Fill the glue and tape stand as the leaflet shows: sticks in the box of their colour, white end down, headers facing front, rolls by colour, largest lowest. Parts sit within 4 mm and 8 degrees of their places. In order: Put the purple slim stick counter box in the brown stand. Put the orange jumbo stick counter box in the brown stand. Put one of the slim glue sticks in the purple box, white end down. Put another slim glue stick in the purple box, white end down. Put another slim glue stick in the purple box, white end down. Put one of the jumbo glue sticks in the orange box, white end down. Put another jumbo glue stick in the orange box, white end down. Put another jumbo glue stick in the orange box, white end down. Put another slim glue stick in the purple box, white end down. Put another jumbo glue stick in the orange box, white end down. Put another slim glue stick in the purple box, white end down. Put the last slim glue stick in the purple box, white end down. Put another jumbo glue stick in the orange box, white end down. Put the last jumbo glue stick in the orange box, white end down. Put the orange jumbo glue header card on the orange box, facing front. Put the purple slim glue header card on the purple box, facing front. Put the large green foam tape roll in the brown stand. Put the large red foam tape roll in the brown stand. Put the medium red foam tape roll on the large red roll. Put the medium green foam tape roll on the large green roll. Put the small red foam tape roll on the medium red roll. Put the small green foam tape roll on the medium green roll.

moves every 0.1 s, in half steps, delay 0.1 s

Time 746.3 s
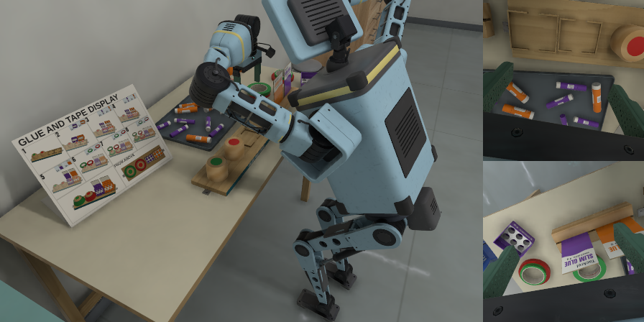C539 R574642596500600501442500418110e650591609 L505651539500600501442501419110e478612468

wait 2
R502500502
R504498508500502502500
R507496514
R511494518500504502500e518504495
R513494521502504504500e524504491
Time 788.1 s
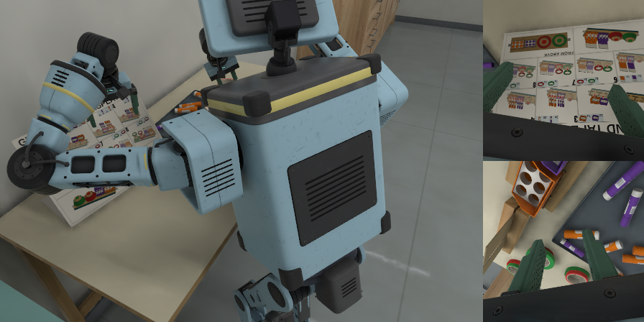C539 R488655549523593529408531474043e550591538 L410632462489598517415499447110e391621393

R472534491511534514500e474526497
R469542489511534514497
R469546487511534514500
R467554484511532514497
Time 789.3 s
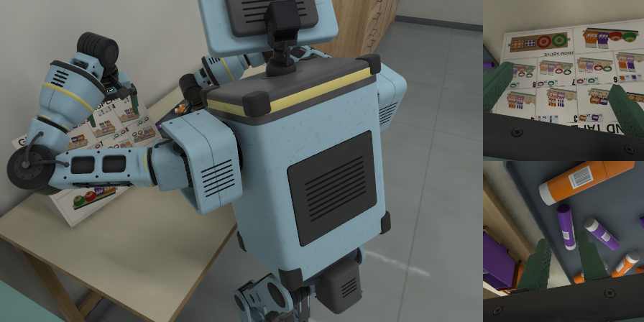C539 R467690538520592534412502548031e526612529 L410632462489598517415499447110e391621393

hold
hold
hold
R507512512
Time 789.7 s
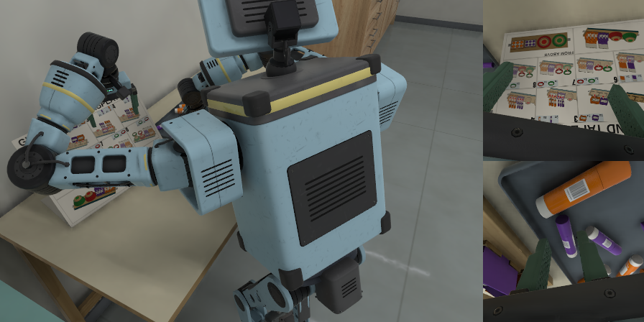C539 R466692538520592534414500551031e525613528 L410632462489598517415499447110e391621393

R511526522
R511536520
R509538514
R504536508
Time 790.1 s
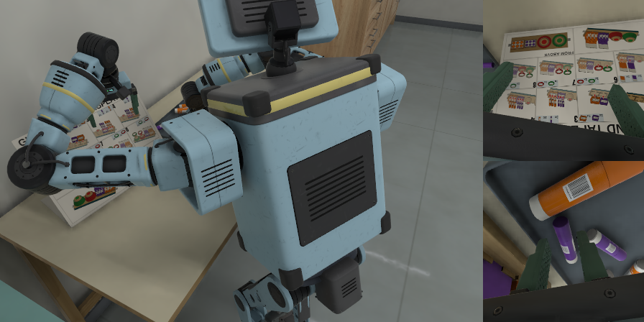C539 R468698541520592534414500551031e526616529 L410632462489598517415499447110e391621393

R502532502
R500518498
hold
hold
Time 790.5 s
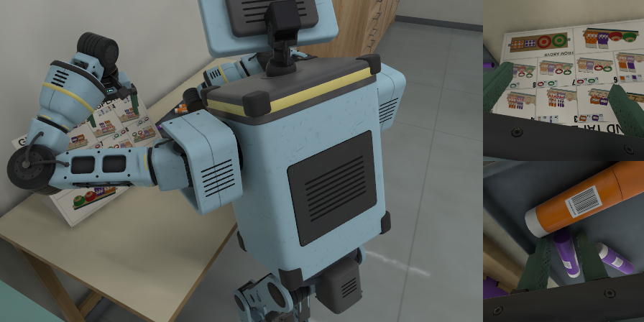C539 R469703542520592534414500551031e526621529 L410632462489598517415499447110e391621393

R498500500498500500496
hold
R500500500500500500496
hold
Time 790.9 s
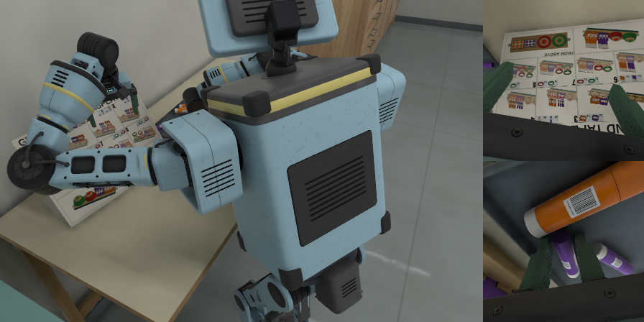C539 R468703542520592533414500551023e526621529 L410632462489598517415499447110e391621393

R500498500500500500496
hold
R500500502500500500496
hold
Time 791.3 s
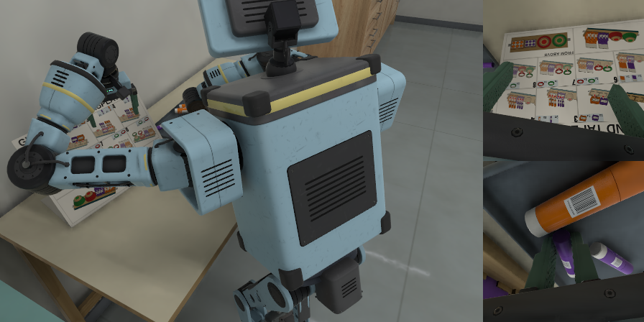C539 R468703542520592533414500551018e526621529 L410632462489598517415499447110e391621393

hold
hold
R500482500500500500496e502480500
R502458500500500502500
R506434498498502506500
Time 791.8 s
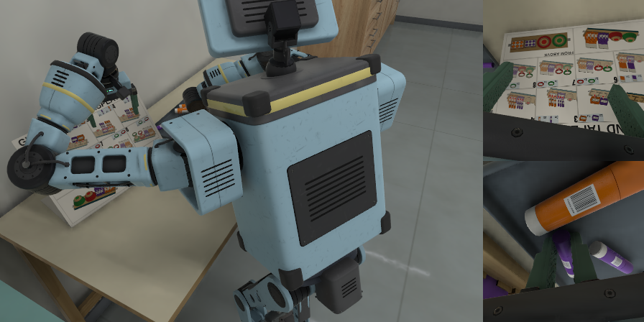C539 R468702542520592533414500551017e526619529 L410632462489598517415499447110e391621393

R512420497493504512500
R520416497487508521500e564440537
R528420495483510527500e578442540
R530426493483510529500
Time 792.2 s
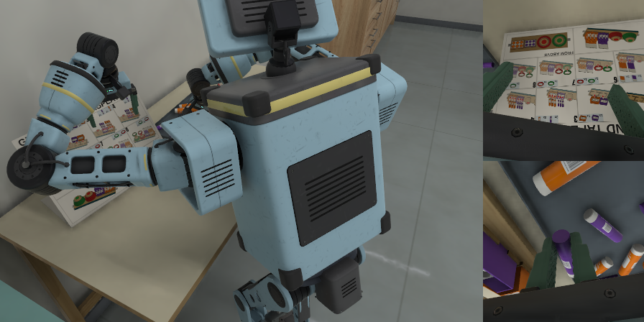C539 R471685541511595528416494553017e536607535 L409632462489598517415500447110e391621393

R530436491481510529500
R528444493479510529500
R528452493479510529500
R530460493479510529500
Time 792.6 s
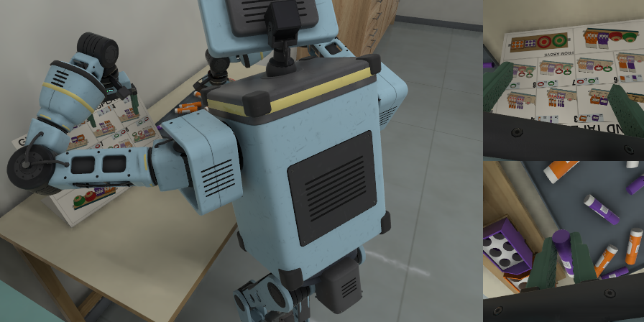C539 R477670539491598515423483561017e555600543 L410632462489598517415500447110e391621393

R530466491477510527500
R530476491477510527500
R530484493477510527500e583520510
R530490493477510527500e582524506
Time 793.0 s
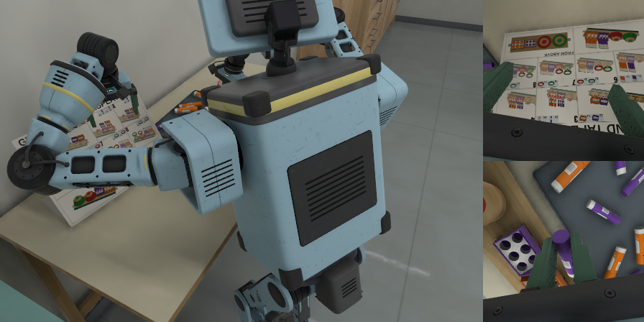C539 R484663537470595501432478570017e575602548 L410632462489598517415500447110e391621393

R530494491475508527500e580530502
R530498491475508525500
R530498491475508525500
R530502491475508525500
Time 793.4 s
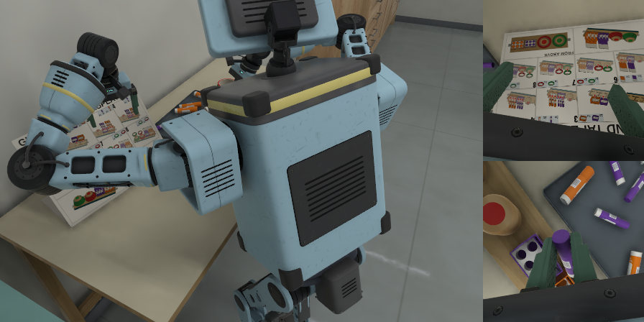C539 R490661535451586487442478578017e593608548 L410632462489598517415500447110e391621393

R530504491473508525500
R532506490473506525500
R532506490473506525500
R532510490473506523500
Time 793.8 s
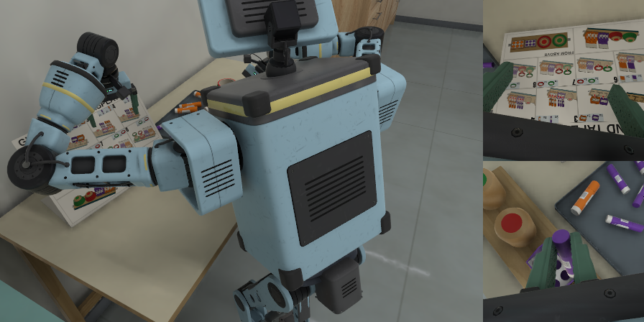C539 R497662533434571475450484585017e609618545 L410632462489598517415500447110e391621393

R532512490473504523500
R532514490471504525500
R525518489471504523500
R501530482479502517500
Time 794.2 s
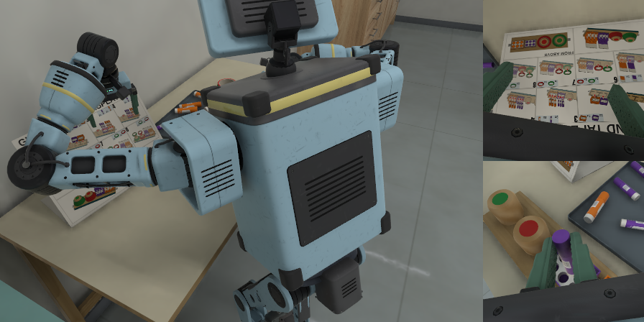C539 R504664531421551465456493590017e622627539 L410632462489598517415500447110e391621393

R475538475487500513500
R465534478492500506500
R471524485e473510511
R484512491e482500509
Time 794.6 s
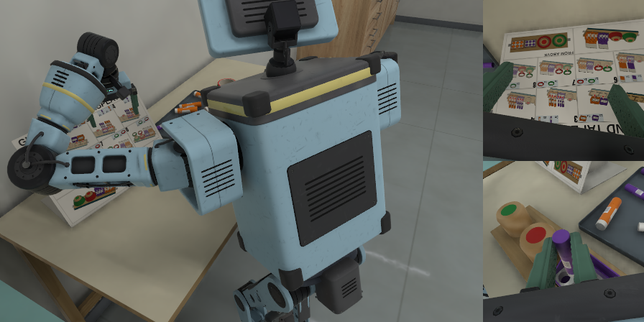C539 R501671527417539461457500590017e621635539 L409632462489598517415499447110e391621393

Re494496504
R500502498500500500500
hold
hold
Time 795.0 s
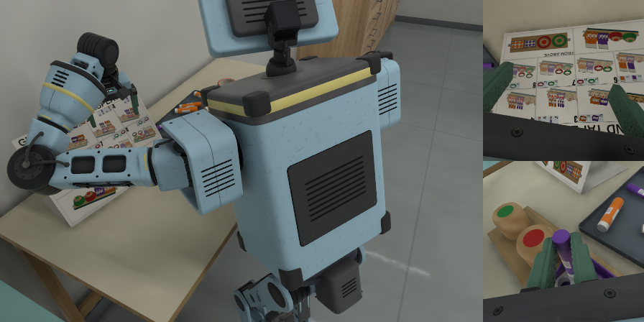C539 R499673526417539461458500591017e619635540 L410632462489598517415499447110e391621393

R498502500
R494504500
R492506500
R492506500
R496506500
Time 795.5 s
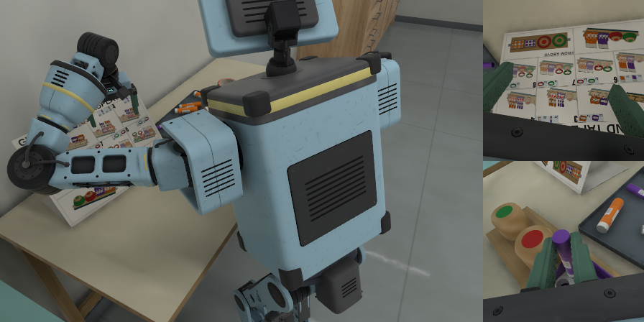C539 R498673526417539461457500590017e618636540 L410632462489598517415499447110e391621393

R498506498502500500500
R498506498
R500506500
R500508500
